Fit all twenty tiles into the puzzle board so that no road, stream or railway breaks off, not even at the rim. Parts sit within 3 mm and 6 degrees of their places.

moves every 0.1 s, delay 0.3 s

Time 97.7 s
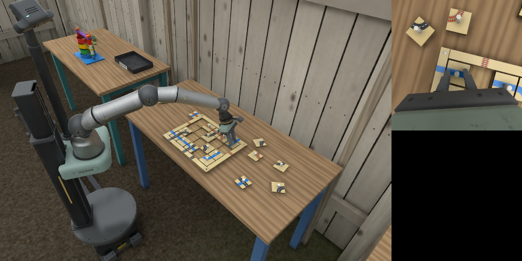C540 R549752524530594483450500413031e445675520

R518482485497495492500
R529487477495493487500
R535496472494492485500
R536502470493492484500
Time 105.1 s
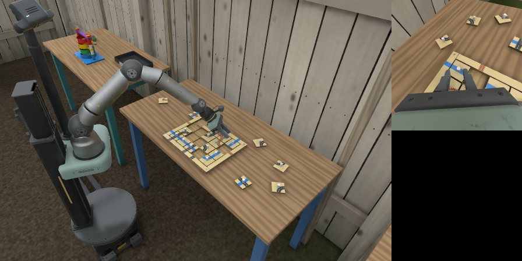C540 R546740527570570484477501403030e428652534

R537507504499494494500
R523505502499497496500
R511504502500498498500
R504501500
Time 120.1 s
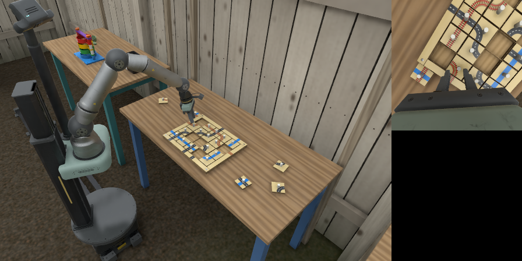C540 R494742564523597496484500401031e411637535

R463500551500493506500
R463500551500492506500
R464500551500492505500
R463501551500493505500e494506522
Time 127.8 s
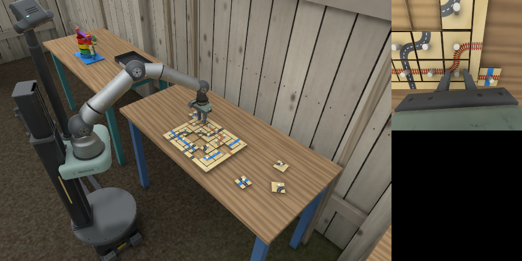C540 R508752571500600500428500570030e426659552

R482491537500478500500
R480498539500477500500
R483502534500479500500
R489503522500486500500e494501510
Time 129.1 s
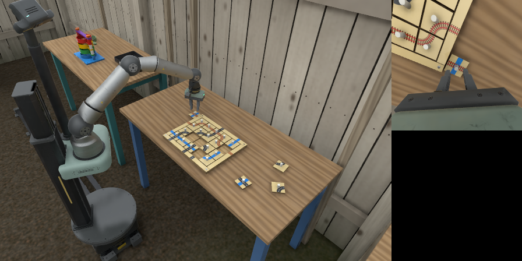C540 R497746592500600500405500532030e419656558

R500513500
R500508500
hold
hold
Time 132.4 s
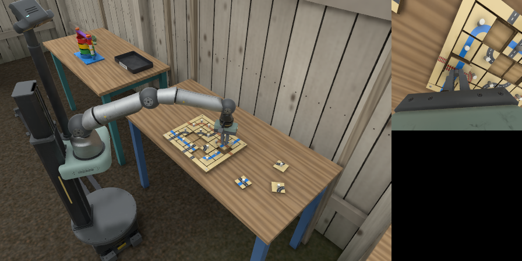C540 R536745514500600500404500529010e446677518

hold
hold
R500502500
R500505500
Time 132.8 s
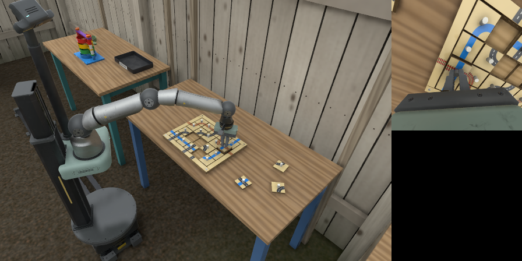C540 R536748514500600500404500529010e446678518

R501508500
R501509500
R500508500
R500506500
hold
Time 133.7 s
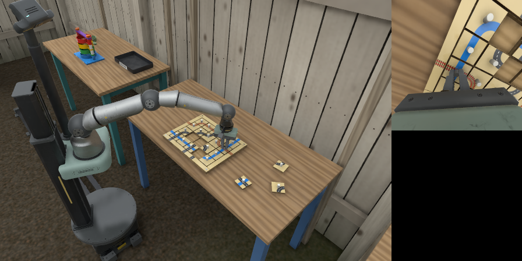C540 R537752514500600500404500529010e447680518

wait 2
R500494500
R500486500
R501478496500498499500
R503475490498494498500
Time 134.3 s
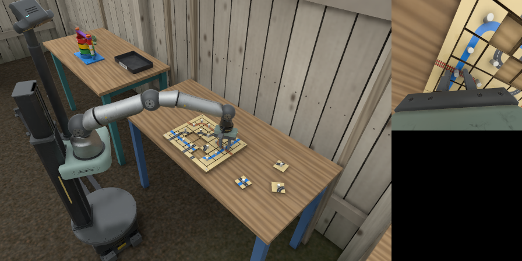C540 R536753514500600500404500529030e447680519

R507476478495487496500
R511481465492479494500
R514490453489473493500
R516496448486469493500
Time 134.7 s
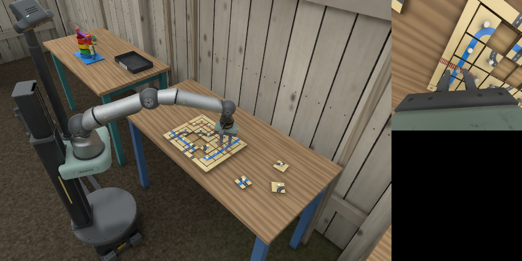C540 R537744512502600499403502525030e446677517

R517501445484468494500e498497489
R517502446483469494500
R516506448482470496500
R514508452482473497500
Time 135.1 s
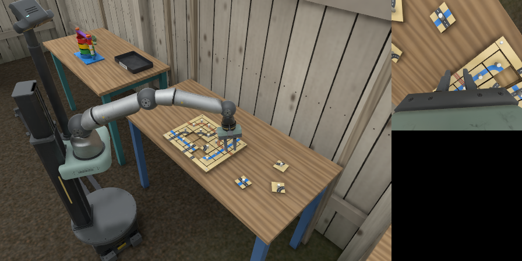C540 R543739493514598486402512485030e445674512

R511511461484478498500
R508510472488484499500
R505509483493490499500
R503505492496495499500
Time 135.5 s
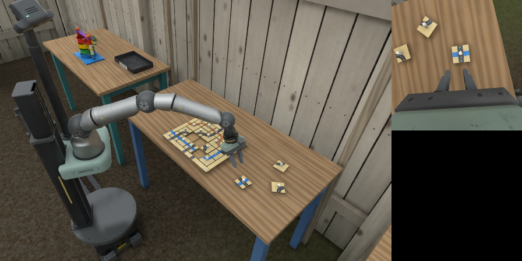C540 R550741470530591471419508441030e445674506

R501501497
hold
hold
hold
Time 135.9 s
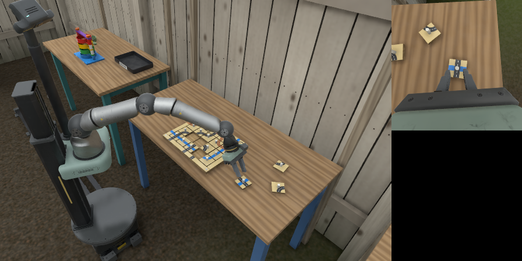C540 R552745462536587466431501428030e445675504

R503506497
R505513494
R505518494
R505517496
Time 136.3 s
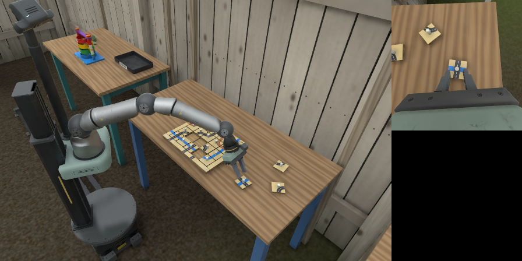C540 R552745462537586465431500428030e445675504

R504514498
R502508499
hold
R500500500
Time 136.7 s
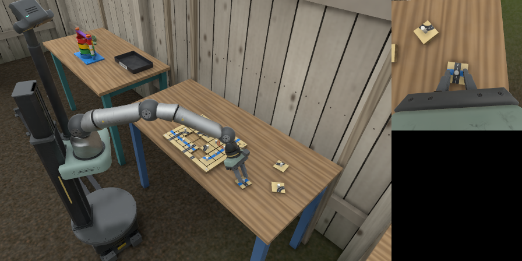C540 R555752459536586465431500428030e447682502

R500500500500500500470
hold
hold
hold
hold
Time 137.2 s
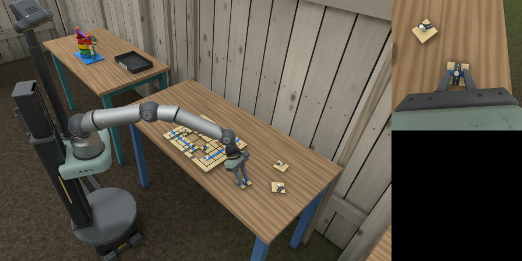C540 R555753459536586465431500428025e448683501

hold
R500494500
R500486500
R498478501500502500500
R494474502500506500500
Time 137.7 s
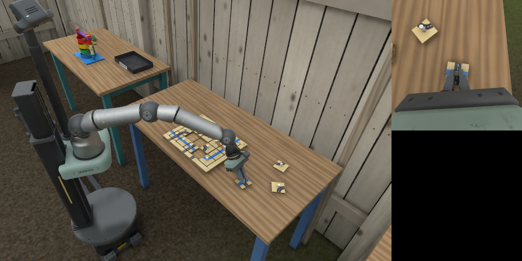C540 R555753459536586465431500428010e448683501

R486475506500513500500
R477480511500520501500
R469489517500526501500
R463496520500530501500
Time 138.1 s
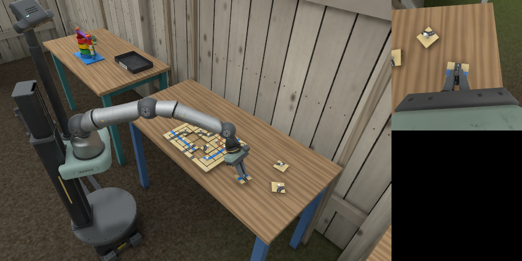C540 R553743460534586463426501433010e446679502

R460499524500531501500
R459500528500531501500e492490536
R458501533500532501500
R458501536500532501500
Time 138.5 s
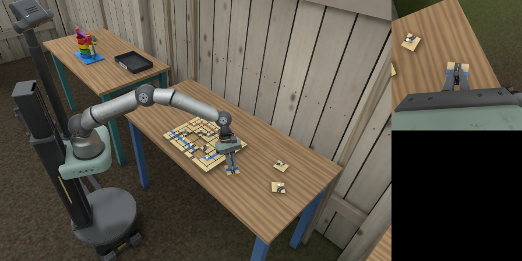C540 R539739467517587453406501467010e443670514

R458501539500532501500
R458501543500531501500
R462502544500529501500
R467503541500526501500
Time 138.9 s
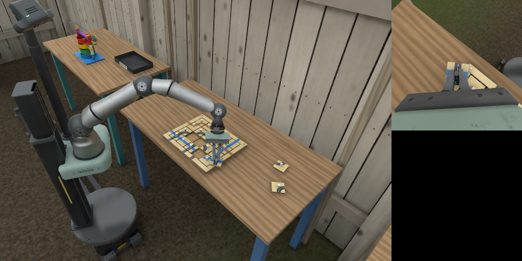C540 R521739482494587451401501513010e439666528

R475507533500521501500
R483511524500514501500
R491515513501508500500
R497514506501503500500
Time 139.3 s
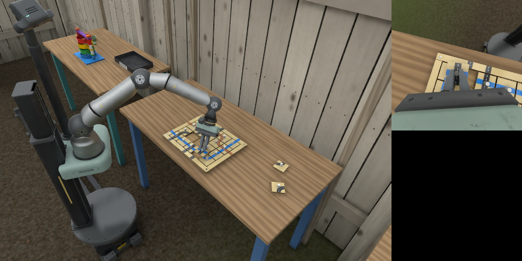C540 R505740500475587457414501552010e435663538

R499511502
R500507500
hold
hold
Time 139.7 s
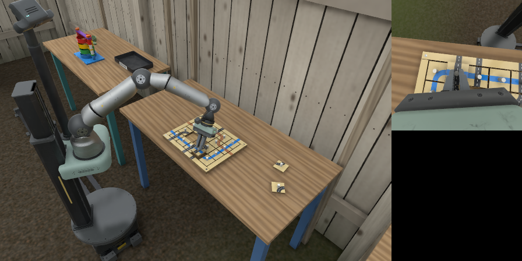C540 R502746505470587460420500560010e435665541

hold
R500503500
R501506500
R501507500
R500507500
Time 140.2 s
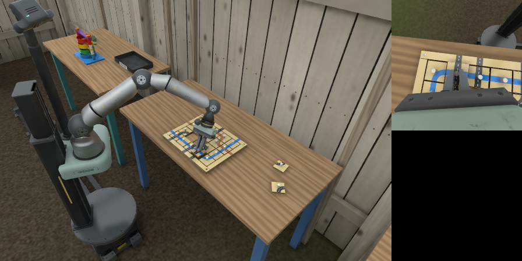C540 R502747505470587460420500560010e435665541

R500507500e502505504
R500506500
R500504500
R500502500500501500520
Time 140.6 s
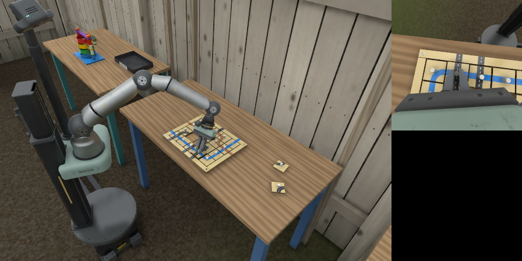C540 R502750505470587460420500560010e436667541

R500501500
R500500500500500500500
hold
hold
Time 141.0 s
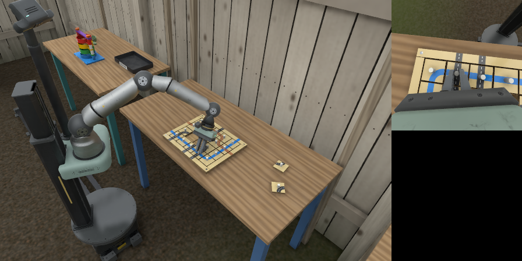C540 R502751505470587460420500561028e437668542

hold
R500495499500500500516
R500489500
R500480500
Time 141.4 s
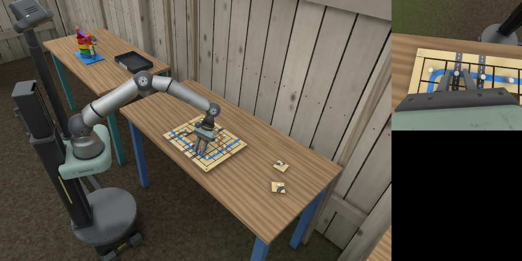C540 R502751505470587460420500561030e437668542

R498473503501499500500
R494464512504497502500
R488458523507495504500
R481453538511493505500
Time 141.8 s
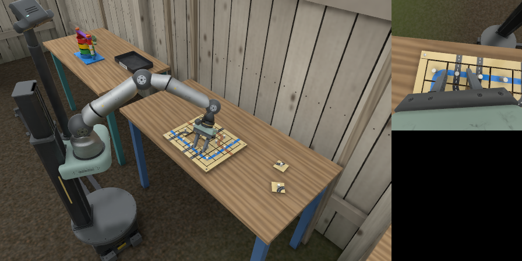C540 R502745505470587461420500560046e436666542

R474449550515490506500
R471447556517488507500e471470502
R470447558517488507500
R470447561518487507500
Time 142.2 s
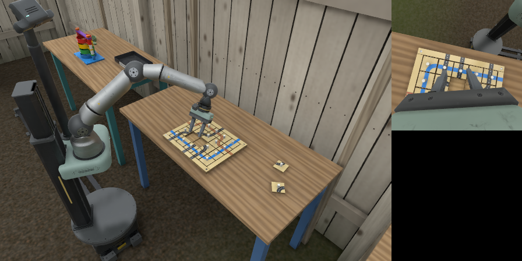C540 R496726518468590470415488552046e428655541

R470448560519487506500
R470452560519488505500
R470456560519488504500
R471462561519487503500
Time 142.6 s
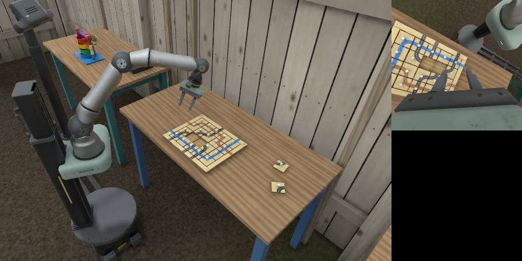C540 R483703543464592487410468529046e415642541

R471469560520487503500e486493505
R471479560520488502500
R472487560520489501500
R472494559520488501500
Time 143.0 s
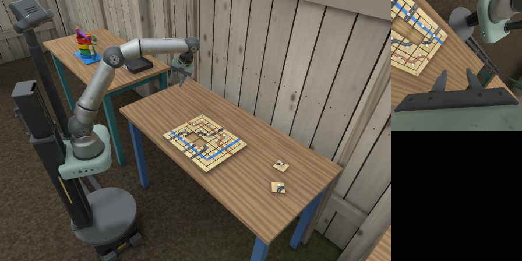C540 R470684569460591505408460501046e407636540

R472499559520488500500
R473500558520489499500
R473500558520489498500
R473501558520490497500
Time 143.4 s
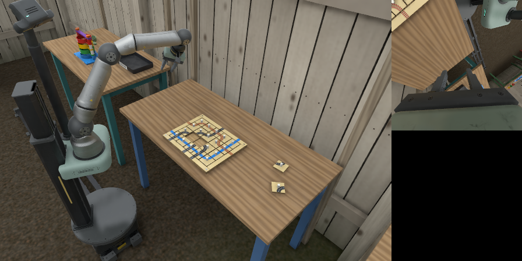C540 R457679595456586524412462472046e402634542

R474500557520490497500e492500509
R475500554520491496500e493501510
R477501550519492496500e495501508
R482500539515494496500
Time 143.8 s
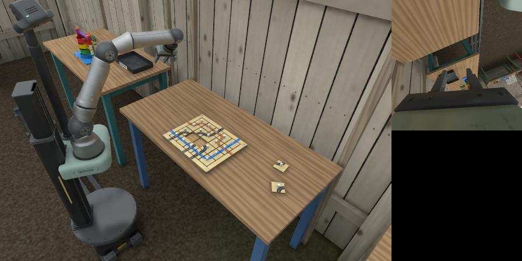C540 R445679620453578541417477448046e398633545

R487501530511496497500
R492501518507498498500
R497500508503499499500
R500500502
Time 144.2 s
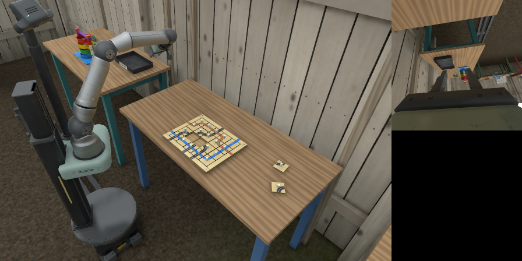C540 R435679640451569553424496435046e396633548

hold
R500500500
hold
hold
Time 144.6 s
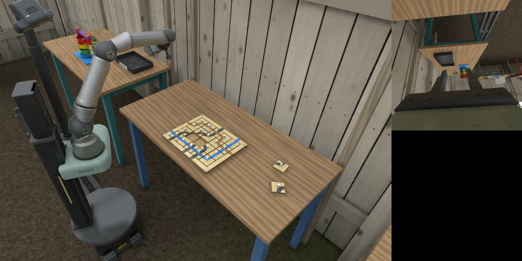C540 R434679643451567556425500434046e396633549

B499502500
B498505500
B496508500
B495510500
R499500500501500500500 B494514500
B492517500
B491520500
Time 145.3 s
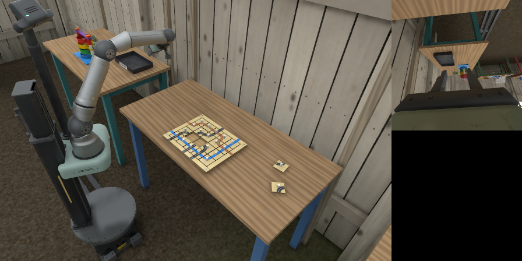C540 R433679645451567556425500434046e394633551

B490523500
B488526500
B487529500
B486531500
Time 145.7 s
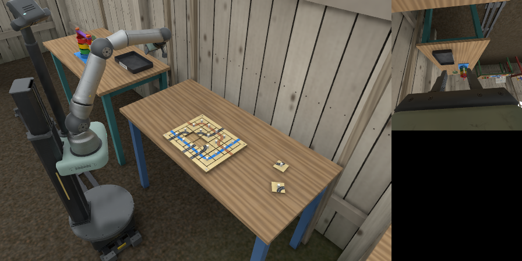C540 R427679651451567556425501434046e389633557

B485534500
B484537500
B482540499
B480542499
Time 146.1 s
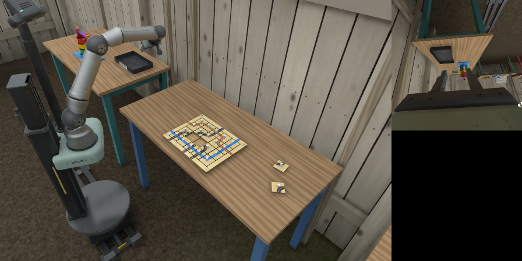C540 R418679661451567556425501434046e380633567

B480544500
B479547500
B477549500
B477551500
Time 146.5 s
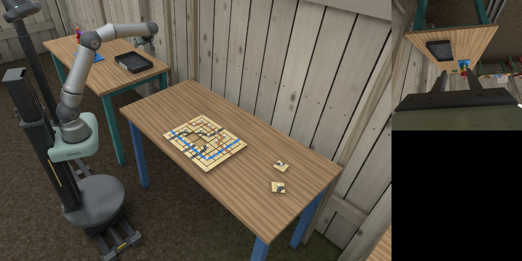C540 R406679675452567556424501434046e368633581

B477553500
B475555499
B474557499
B473559500
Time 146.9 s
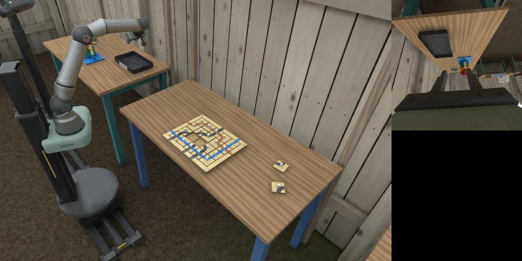C540 R391679693452567556425501434046e352633599

B472560500
B472562499
B472563499
B471564500
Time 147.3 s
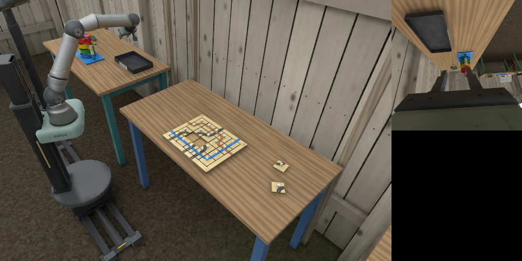C540 R373679714452567556424501435046e334633620

B470565500
B470566500
B469567499
B469568499
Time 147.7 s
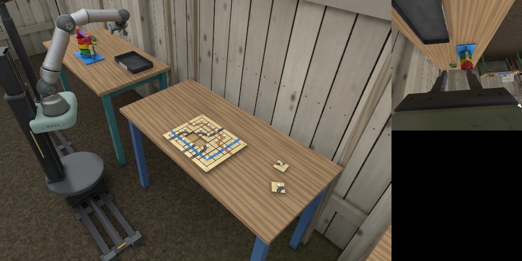C540 R353679737452567557424501435046e315633643

B469569500
B468569500
B468569500
B469569499
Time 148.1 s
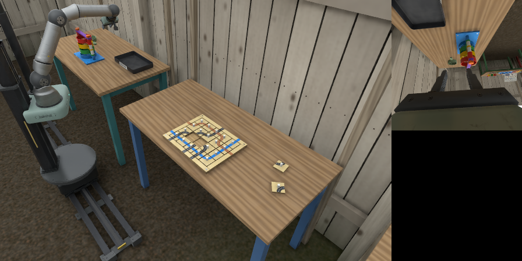C540 R332679761452567557424501435046e293633667

B469568499
B468568500
B469568500
B469568500
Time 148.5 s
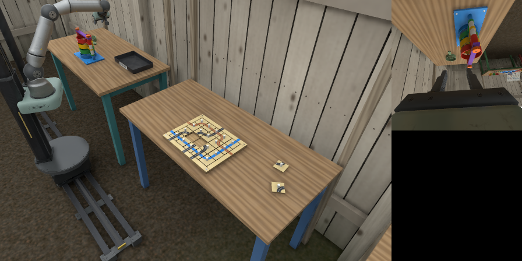C540 R310679786452567557424501435046e272633693

B469567499
B469566499
B470565500
B471565500
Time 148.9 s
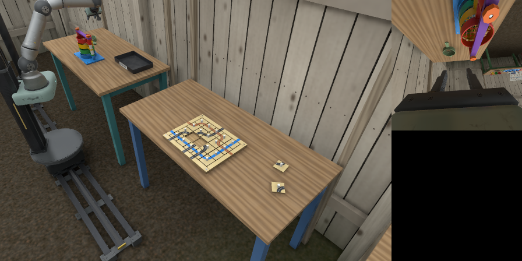C540 R289679811452567557424501435046e250633718

B470563500
B471562499
B473561499
B472559500
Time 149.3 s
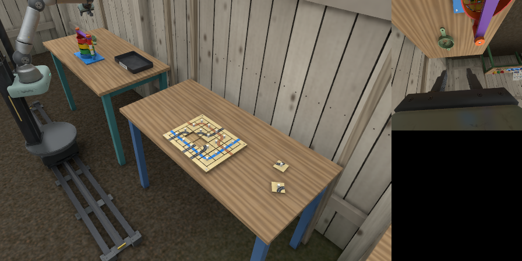C540 R268679835452567557424501435046e229633742

B473557500
B475555500
B475553499
B476552499
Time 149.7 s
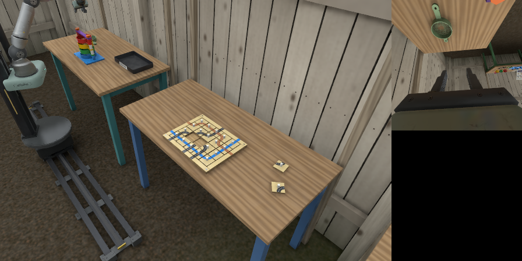C540 R249679858452567557424501435046e210633764

B477550500
B478547500
B479545500
B480542500
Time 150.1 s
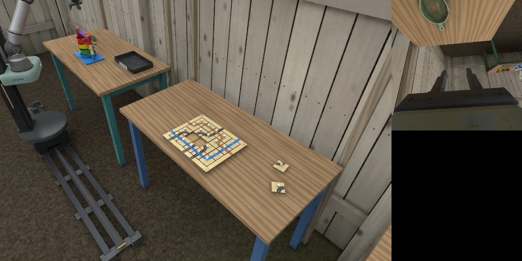C540 R232679877452567557424501435046e193633784

B481540500
B483537499
B484535499
B485532500
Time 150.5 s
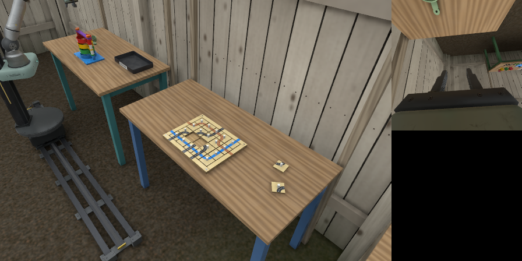C540 R217679894452567557424501435046e178633800

B486529500
B488526500
B489524500
B490521500
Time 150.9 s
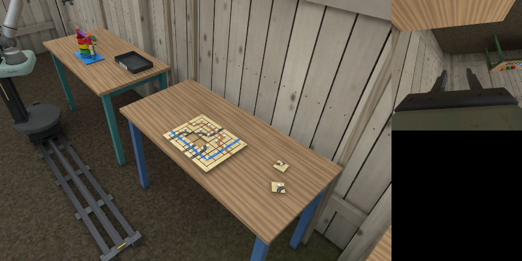C540 R207679907452567557424501435046e167633813

B492517500
B494514500
B495511500
B496509500
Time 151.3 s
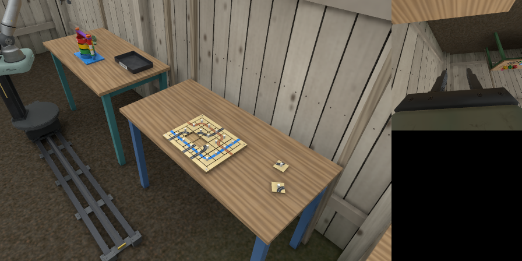C540 R199679916452567557424501435046e159633822

B497506500
hold
hold
hold
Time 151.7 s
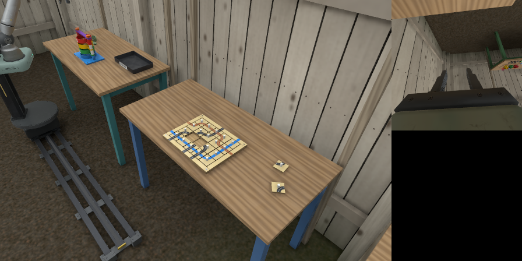C540 R195679920452567557424501435046e156633827

hold
hold
hold
R501501500498500498500
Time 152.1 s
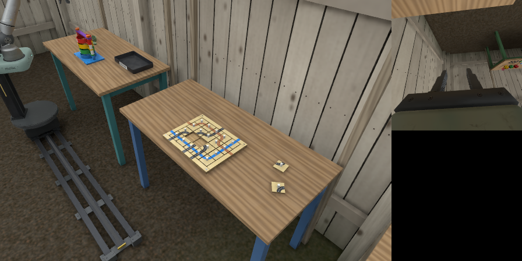C540 R195679921452567557424501435046e155633827

R503503500494500495500
R508508500486500489500
R514513498479500483500
R521522494473500477500
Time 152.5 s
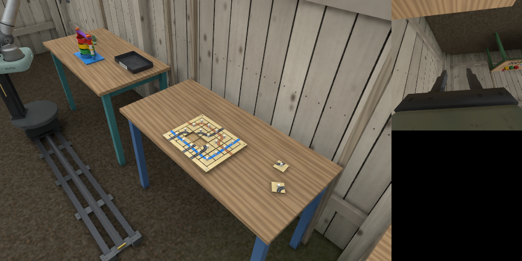C540 R195679920454569555424501435046e155633827

R527530489469500473500
R532540486467500472500
R534548483467500472500
R534555483467499471500e484527542
